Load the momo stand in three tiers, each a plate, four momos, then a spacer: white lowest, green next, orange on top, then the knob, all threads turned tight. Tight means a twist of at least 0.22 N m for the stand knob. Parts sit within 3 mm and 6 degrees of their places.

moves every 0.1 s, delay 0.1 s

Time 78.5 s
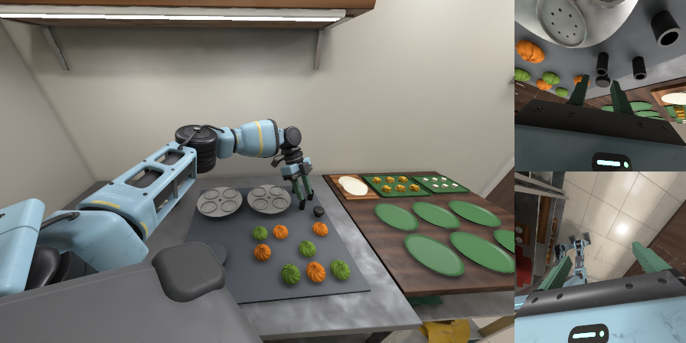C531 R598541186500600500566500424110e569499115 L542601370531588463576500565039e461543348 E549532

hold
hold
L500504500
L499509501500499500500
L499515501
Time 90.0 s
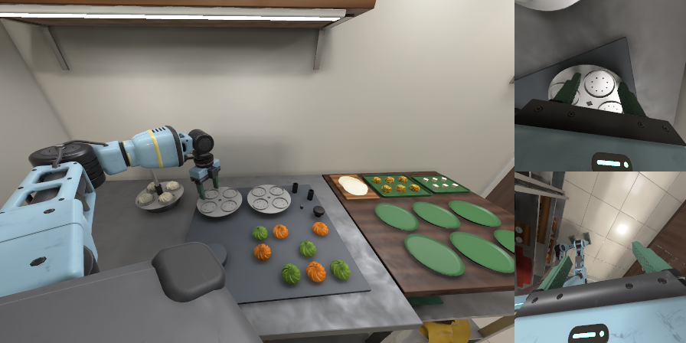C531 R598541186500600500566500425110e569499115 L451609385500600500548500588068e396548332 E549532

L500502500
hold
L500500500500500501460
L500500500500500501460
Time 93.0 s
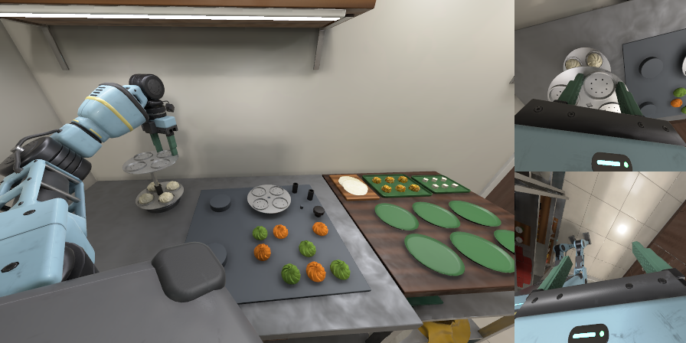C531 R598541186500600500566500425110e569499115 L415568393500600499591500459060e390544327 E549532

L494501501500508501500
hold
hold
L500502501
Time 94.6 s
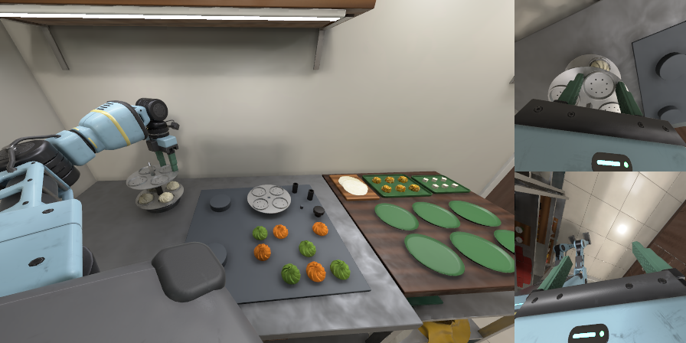C531 R598541186500600500566500424110e569499115 L413587394499600498586500450059e387544324 E549532

L500523500
L500515500
L500508500500500500510
L500502500500500500508
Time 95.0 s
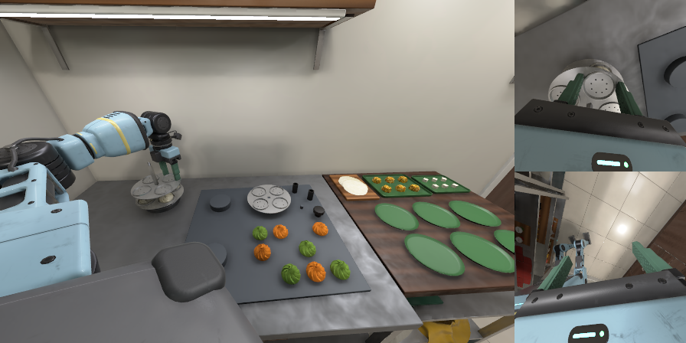C531 R598541186500600500566500424110e569499115 L413596394499600498586500450060e386544323 E549532

hold
L500500500
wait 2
L501493499
L504487497
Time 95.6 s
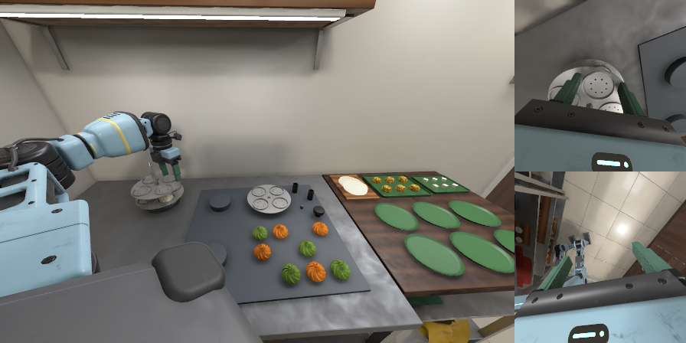C531 R598541186500600500566500425110e569499115 L413596394499600498586500450067e386544323 E549532

L514487491500501500500
L526492485500502500500
L536496479500502500500
L542499474500503500500e500503501
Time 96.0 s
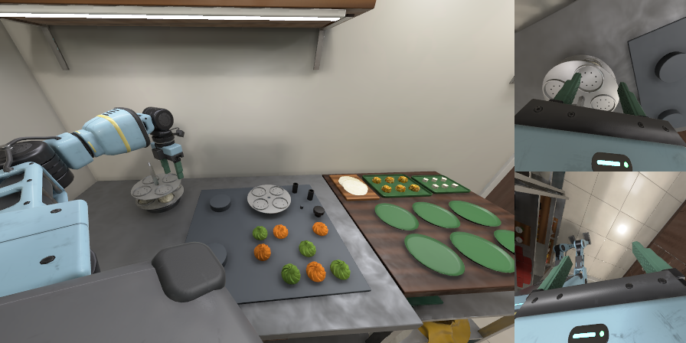C531 R598541186500600500566500424110e569499115 L419591390499600498586500448067e386543322 E549532

L545499472500503500500
L545499473500503500500
L545501473500503500500
L546503473500503500500
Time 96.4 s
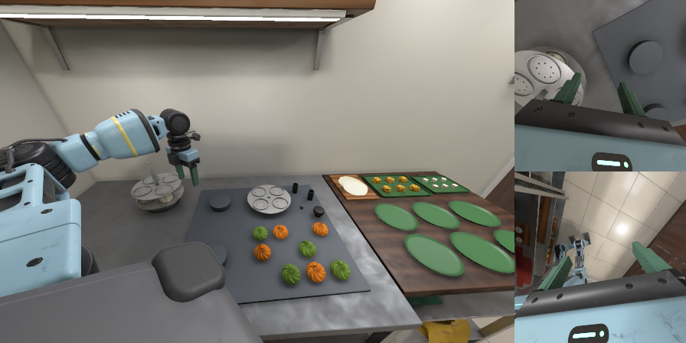C531 R598541186500600500566500424110e569499115 L438591379499600499584501445067e386544323 E549532

L546504473500503499500
L546505473500503499488
L545506473500503500500
L544508474500503500500
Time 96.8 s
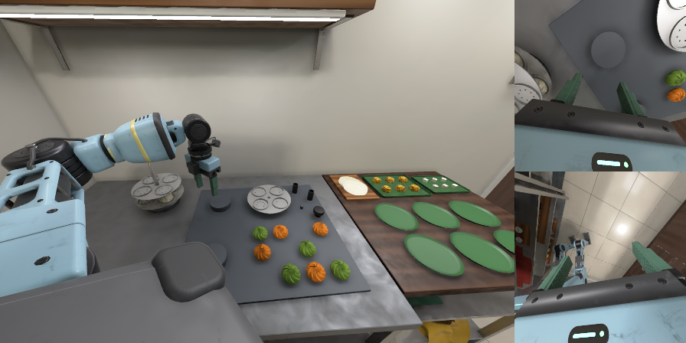C531 R598541186500600500566500424110e569499115 L458593367499600500581501441058e392545329 E549532

L545510474500503499500
L545511474500503499500
L544512473500503500500
L544513473500503500500e535507519
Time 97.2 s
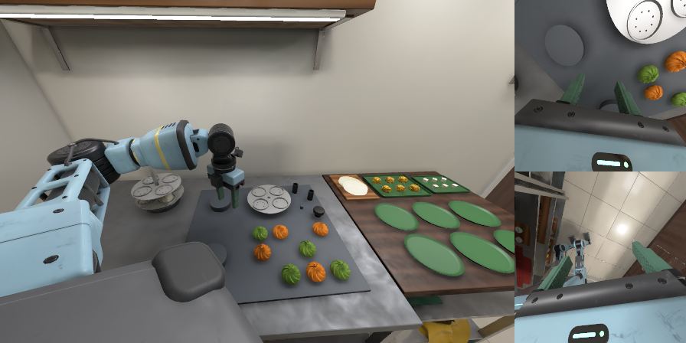C531 R598541186500600500566500424110e569499115 L477597355499600500578501438055e403549337 E549532

L543512475500503500500
L540510477500503499500
L530509482
L519505488
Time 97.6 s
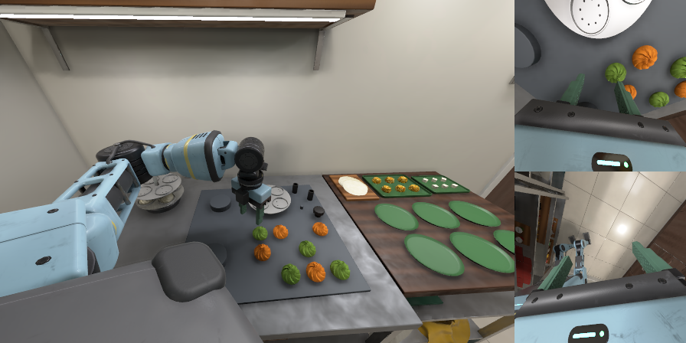C531 R598541186500600500566500424110e569499115 L496602344499600500575501434055e419552344 E549532

L509502494
L502501499500501500500
hold
L500500500
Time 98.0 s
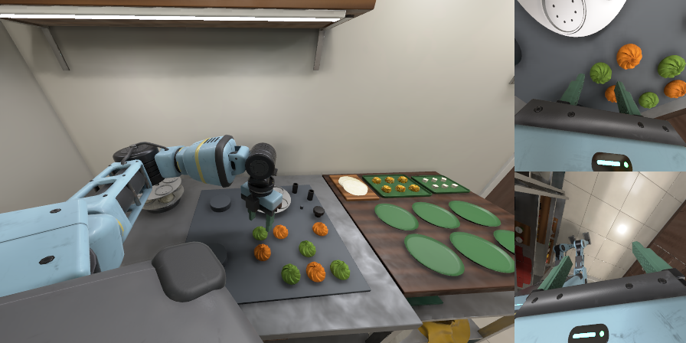C531 R598541186500600500566500424110e569499115 L501604340499600500575501434055e424554346 E549532

L500501500
L500506500
L500512499
L500520499
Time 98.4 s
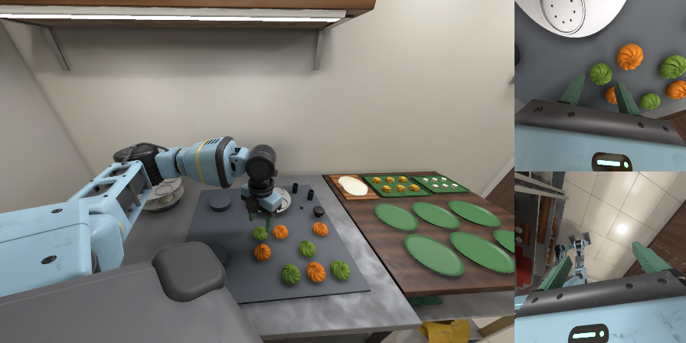C531 R598541186500600500566500424110e569499115 L501605341499600500575501433055e424554346 E549532

L501526499500500500497
L501522500500500500496
L500514500
L499507500500500500497
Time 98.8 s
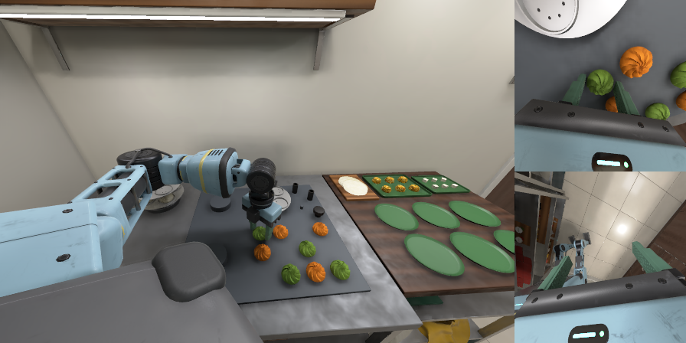C531 R598541186500600500566500424110e569499115 L501614340499600500575501433051e424557346 E549532

L500502500
L500500500500500500497
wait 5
L500500500500500500497
L500500500500500500496
L500500500500500500509
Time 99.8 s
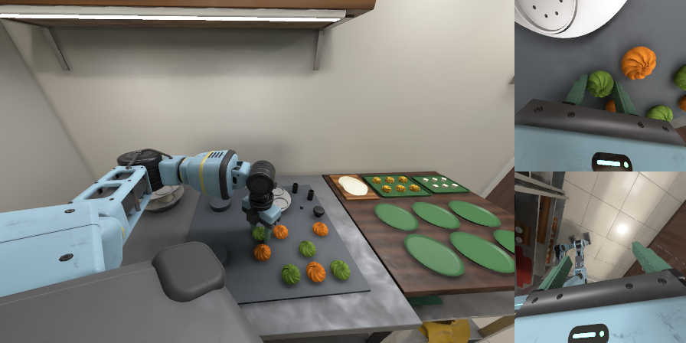C531 R598541186500600500566500424110e569499115 L501616340499600500575501433045e424558346 E549532

L500500500500500500497
L500500500500500499496
L500500500500500499509
L500500500500500500497
L500500500500500501509
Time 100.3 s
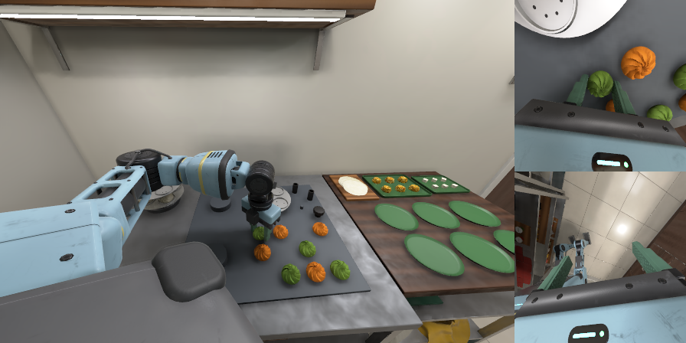C531 R598541186500600500566500424110e569499115 L501616340500600500574500433043e424558345 E549532

hold
hold
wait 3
L500492500
L499483501
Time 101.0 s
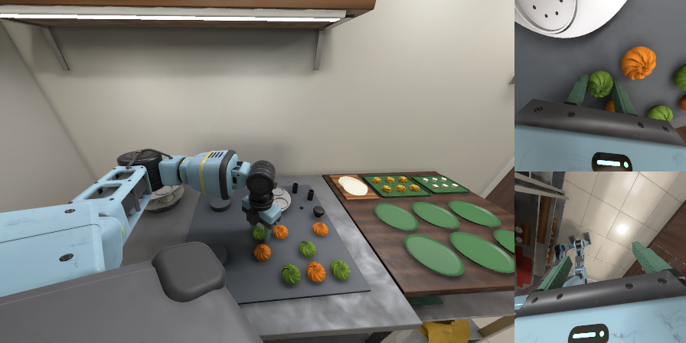C531 R598541186500600500566500424110e569499115 L501616340499600500575501433043e424558346 E549532

L491480506
L481481512
L469484519
L460487525
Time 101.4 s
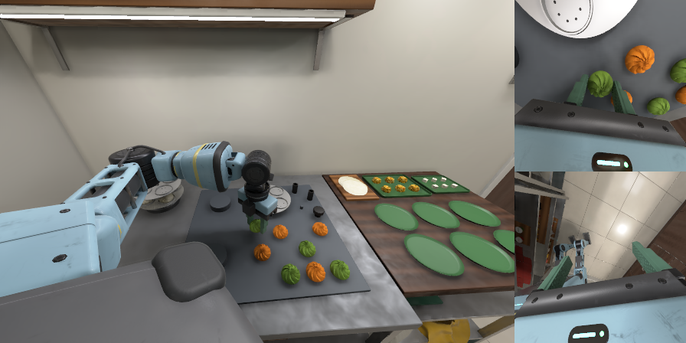C531 R598541186500600500566500424110e569499115 L497608343499600500574501433043e420555345 E549532

L455488528
L455488529
L455489529
L454489529
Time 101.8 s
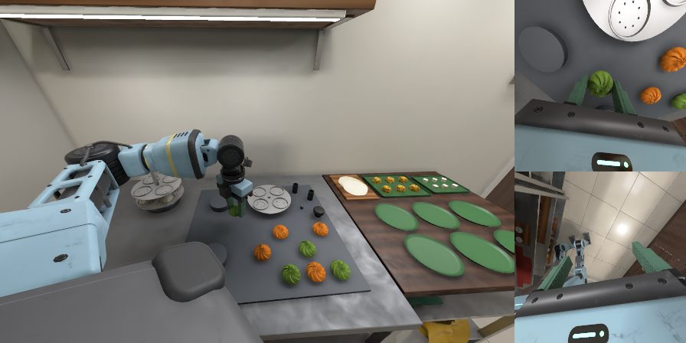C531 R598541186500600500566501424110e569500115 L479602354500600500575500433043e404550337 E549532

L454489529
L454489529e478494483
L455489529500500500500e482496485
L455489529e485499487
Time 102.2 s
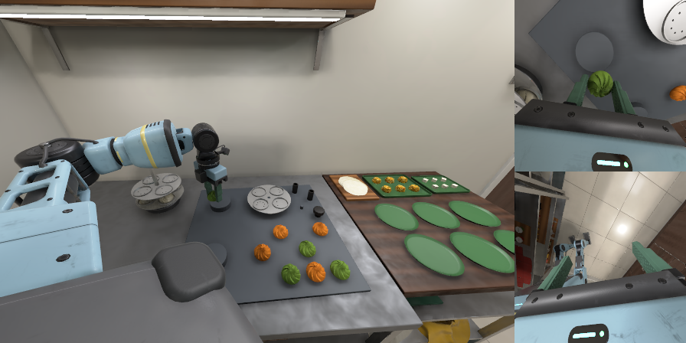C531 R598541186500600500566501424110e569499115 L459597367499600500575500433043e392545329 E549532

L454489529
L454490529
L455489529
L456489529
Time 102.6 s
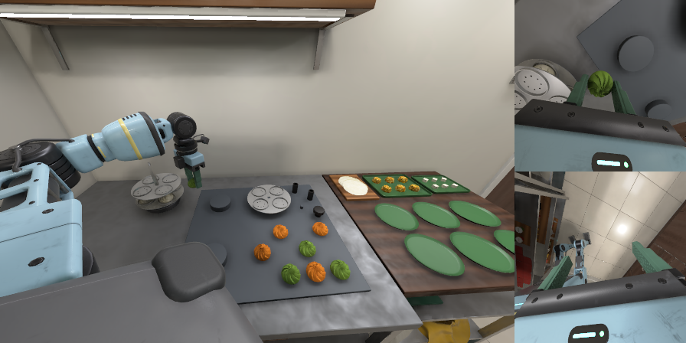C531 R598541186500600500566500424110e569499115 L439593380500600500575500433043e387545324 E549532

L456489528
L459490526500500500500
L468492520
L480495513
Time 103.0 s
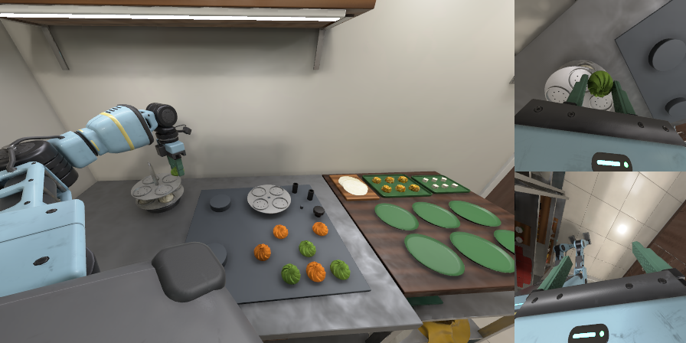C531 R598541186500600500566501425110e569499115 L420588392500600499575500433043e387544324 E549532

L491498506
hold
hold
L498504496
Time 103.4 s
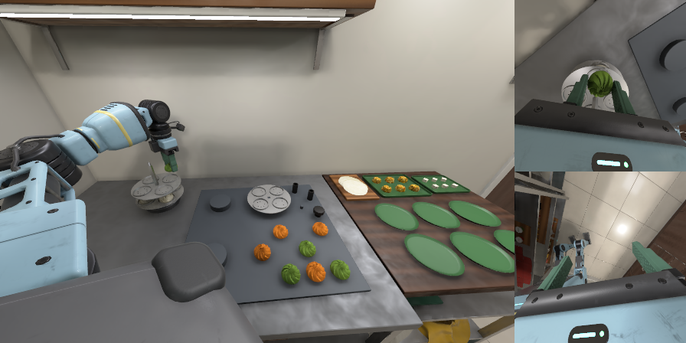C531 R598541186500600500566500425110e569499115 L414587396499600500575500433043e388544325 E549532

L495509493
L494514492
L495517493
L497515496501500500500
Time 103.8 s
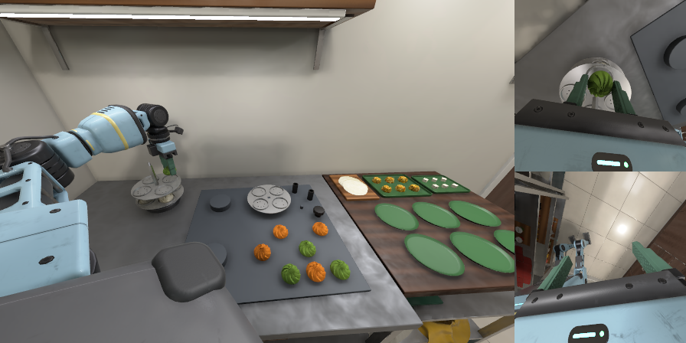C531 R598541186500600500566500425110e569499115 L413590393499600500575500433043e385543322 E549532

L500509499501500500511
L500504500
L500501500
hold
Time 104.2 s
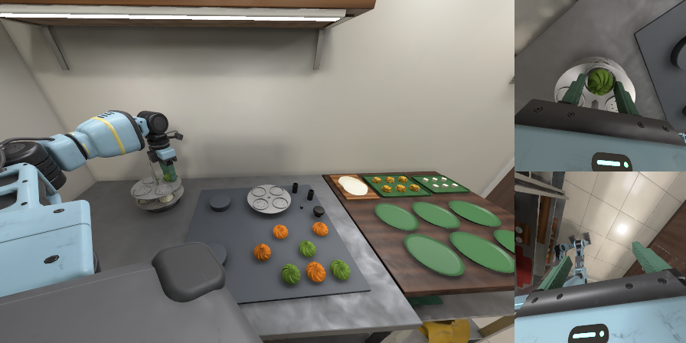C531 R598541186500600500566500424110e569499115 L412595392499600500575501433054e384543321 E549532

hold
hold
L500492500
L501484499
L508480494500501500500e500504501
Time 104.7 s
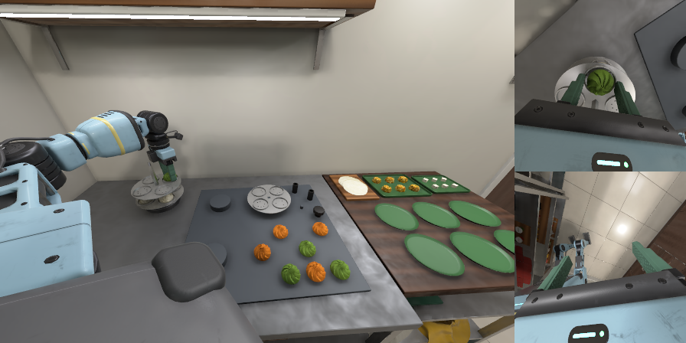C531 R598541186500600500566500424110e569499115 L412594392499600500575501433054e384543320 E549532

L517480487500503500500e499502499
L528481479500505500500e498500498
L536483472499506500500
L541486469500507500500
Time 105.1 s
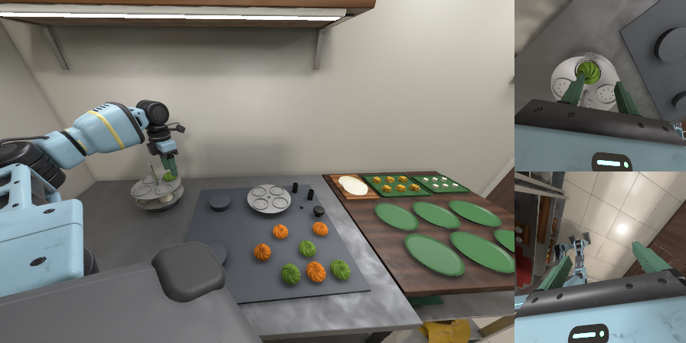C531 R598541186500600500566500425110e569499115 L419585387499600501572501430054e383543320 E549532

L542492467500507500500
L543498467499508500500
L544503467499508500500
L544507468500507500500
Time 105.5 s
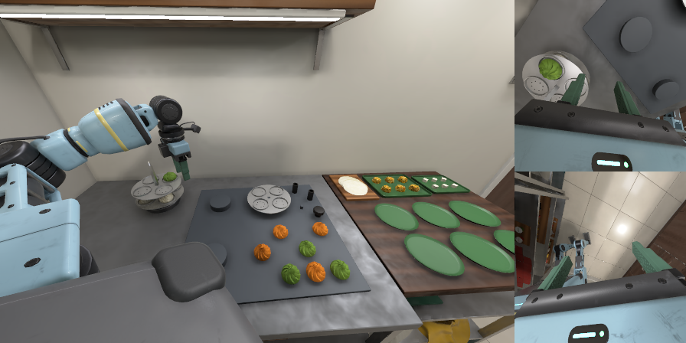C531 R598541186500600500566500424110e569499115 L437581373499600501564501423054e384543320 E549532

L543509468499507499500
L543511468499508499500
L543512468500508500500
L543513468500507500500
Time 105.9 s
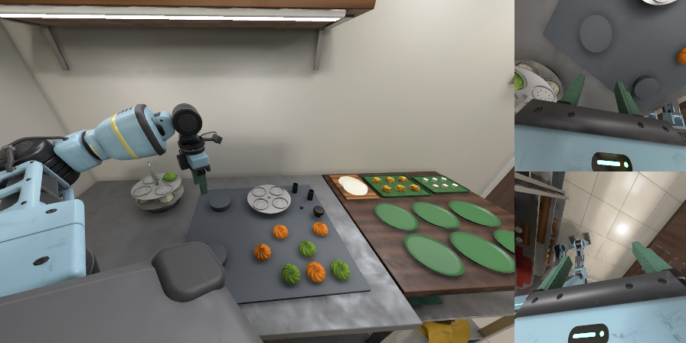C531 R598541186500600500566500424110e569499115 L456585359499600501555501416054e388544325 E549532

L542512468499507499500
L543512468499507499500
L543512468500507500500
L543512468500508500500e538508524
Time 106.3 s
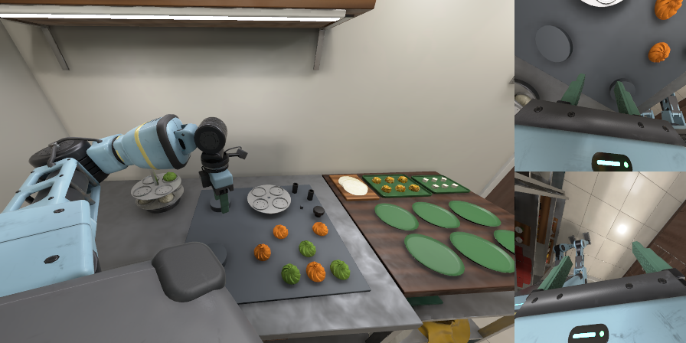C531 R598541186500600500566500424110e569499115 L474590345499600501545501411054e399547334 E549532

L543512468500508500500
L543512468500507499500
L542513468499507500500
L542512468499508500500e554510514
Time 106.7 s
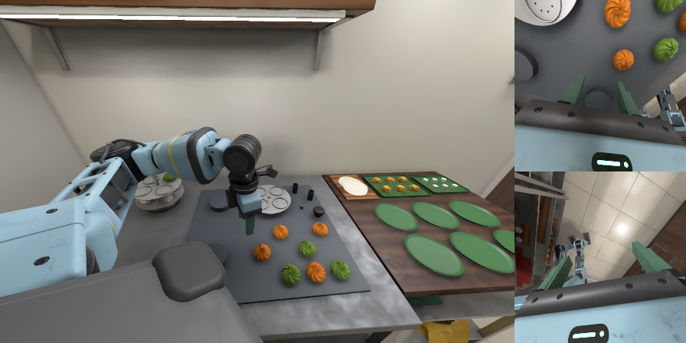C531 R598541186500600500566500424110e569499115 L493596330499600501535501406054e418551344 E549532

L543512468500508499500e556509510
L541512469500507499500e553510506
L538511471500506500500e551510502
L530508478500505500500
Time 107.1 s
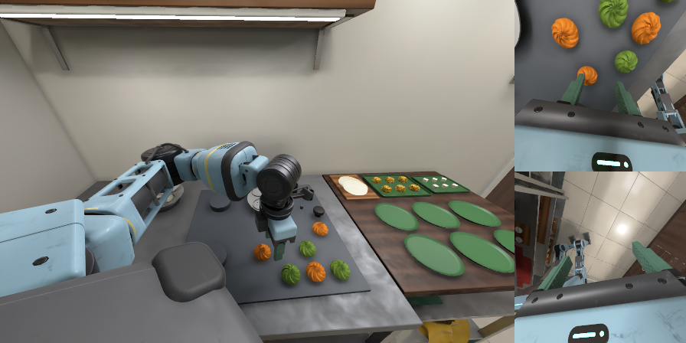C531 R598541186500600500566500425110e569499115 L511601316500600501524501403054e442556349 E549532

L519505485
L509503493499502499500
hold
L499500500500500500500
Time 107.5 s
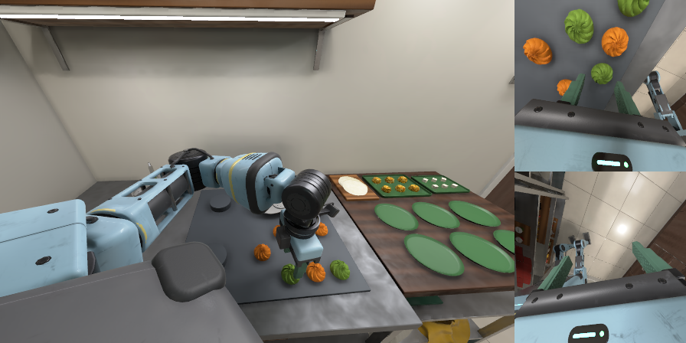C531 R598541186500600500566500424110e569499115 L520604309500600500519500402054e454558348 E549532

hold
hold
L500506499
L500513498
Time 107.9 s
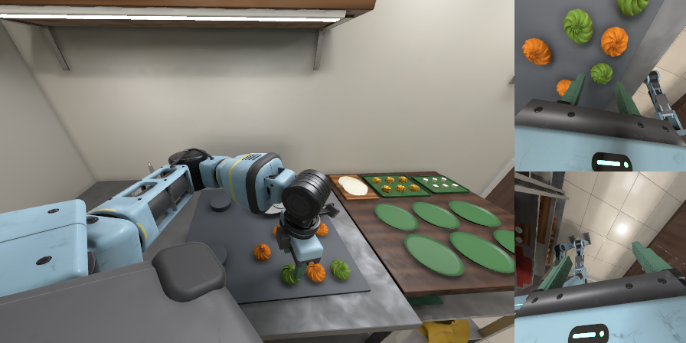C531 R598541186500600500566500424110e569499115 L520604309500600500519501402054e455559348 E549532

L500521498
L500525499500500499497
L500521499500500499496
L499513500
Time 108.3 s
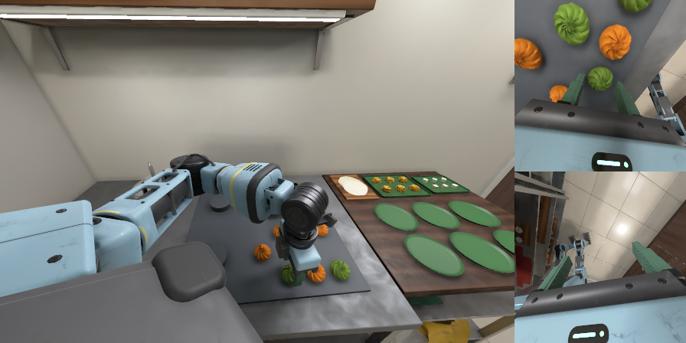C531 R598541186500600500566500424110e569499115 L520612309500600500519500402051e454563348 E549532

L500506500500500500497
hold
L500501500
L500501500500500500497
